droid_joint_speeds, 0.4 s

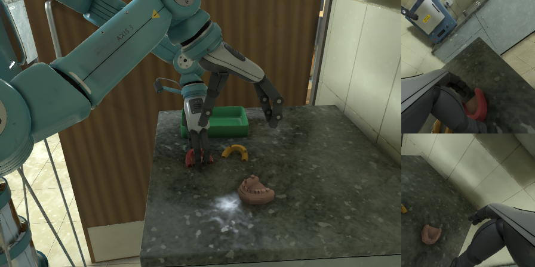R joints 49 14 -45 91 17 -88 43, 559 -96 209, 0 0 -100, 100 0 0, 96, tips 15 -12 123, 21 106 124, 4 106 125. L joints 55 24 -80 60 97 -44 -60, 492 99 20, 0 0 -100, -21 98 0, 69, tips 15 -5 125, 21 -88 125, 4 -88 125. Torso joints 446. Camera 473 -595 461, 4 87 -49, 100 -5 -1

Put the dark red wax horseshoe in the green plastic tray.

[0.00, 0.00, 0.00, 0.00, 0.00, 0.00, 0.00, 0.00, 0.000, 0.000, 0.000, 0.000, 0.000, 0.000, 0.000, 0.000, 0.000, -0.01, -0.01, 0.00, -0.01, 0.00, 0.00, -0.01, 0.37, 0.000, -0.010, 0.000, 0.000, 0.013, 0.000, 0.000, 0.013, 0.000, 0.000]
